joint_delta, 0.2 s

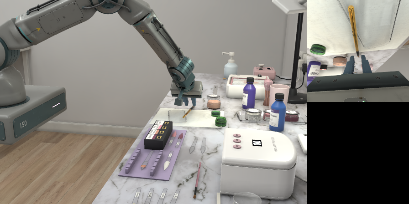R joints -11 59 21 86 51 27 68, 602 394 39, 6 68 -73, -100 7 -2, 19. Torso joints 482. Base. Camera 783 -959 440, -23 93 -28, 97 23 -1

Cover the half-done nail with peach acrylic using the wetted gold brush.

R495507497492499503505500 B500500500
